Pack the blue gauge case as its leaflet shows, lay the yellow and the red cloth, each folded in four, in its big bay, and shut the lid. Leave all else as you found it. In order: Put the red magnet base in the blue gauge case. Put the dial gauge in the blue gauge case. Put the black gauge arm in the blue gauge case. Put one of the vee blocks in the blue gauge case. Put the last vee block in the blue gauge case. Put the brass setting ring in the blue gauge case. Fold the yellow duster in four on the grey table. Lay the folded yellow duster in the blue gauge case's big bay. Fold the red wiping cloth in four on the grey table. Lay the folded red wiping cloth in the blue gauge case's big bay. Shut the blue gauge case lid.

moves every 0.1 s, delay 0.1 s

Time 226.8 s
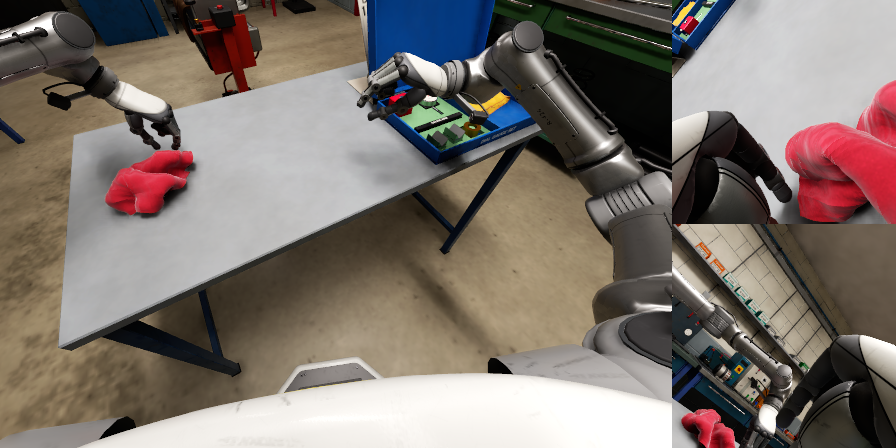C554 R518567371421561497440421484012t515531634i516570635m507547580r489543571e624578313 L393600384483598506405485475013t515470634i517428635m506453580r489457571e368537292 E492554

L502503494497476491500e492499490
L502503495497476491500e492498487
L502503495497476492500e492499487
L502503494497477492500e492499487
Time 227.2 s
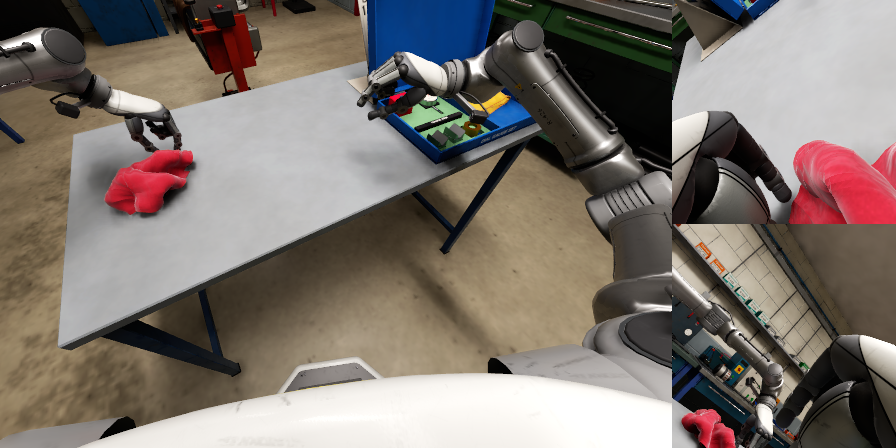C554 R518567371421561497440421484012t515531634i516570635m507547580r489543571e624578313 L394601382495600497418494443015t515471634i516428636m507453580r489457571e364536287 E492554

L502503494498480492500e493498488
L502502496499483494500
L501501497499488496500
L501500497499493497500
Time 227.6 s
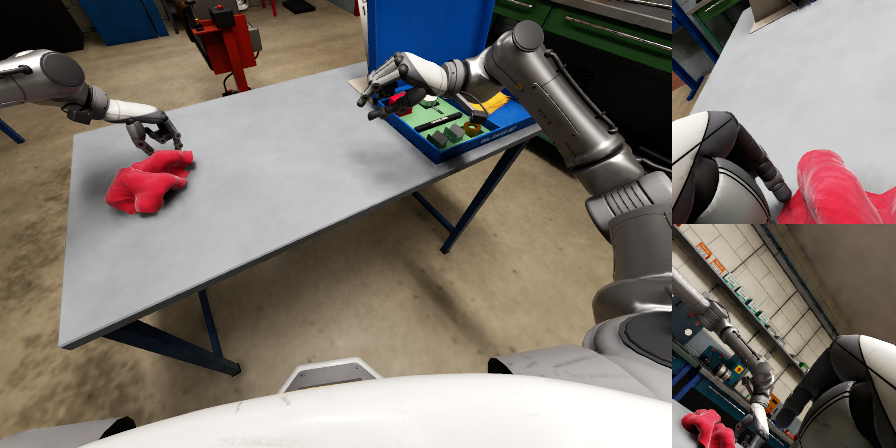C554 R518567371421561497440421484012t515531634i516570635m507547580r489543571e624578313 L395603381506600494437499422015t515471634i516428636m507453580r489457571e361534281 E492554

L501500498
hold
hold
hold
L500502499
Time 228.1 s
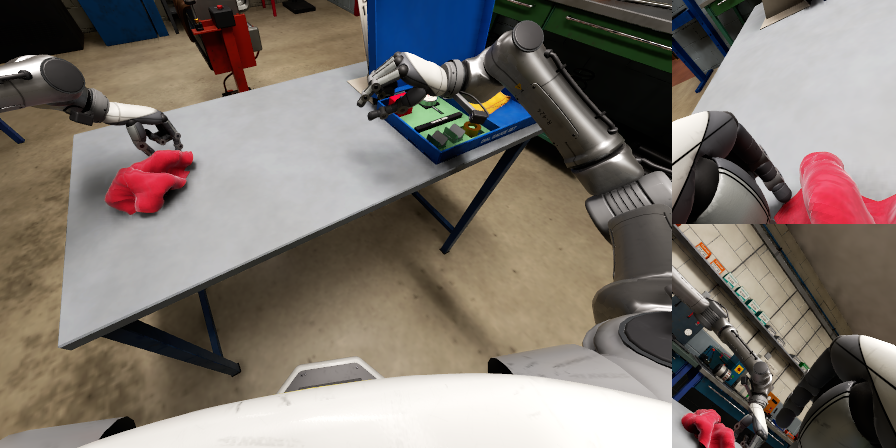C554 R518567371421561497440421484012t515531634i516570635m507547580r489543571e624578313 L396603380508599494441500420015t515471634i516428636m507453580r489457571e360534280 E492554

L500506500
L500509500
L500509499
L500507499
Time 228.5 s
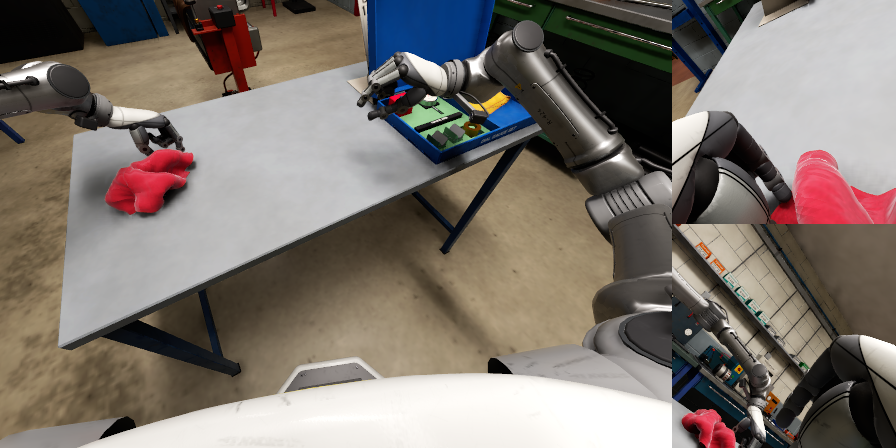C554 R518567371421561497440421484012t515531634i516570635m507547580r489543571e624578313 L396606380508599494441500420015t515471634i516428636m507453580r489457571e360535280 E492554

L500505499
hold
L500502498500499500500
hold
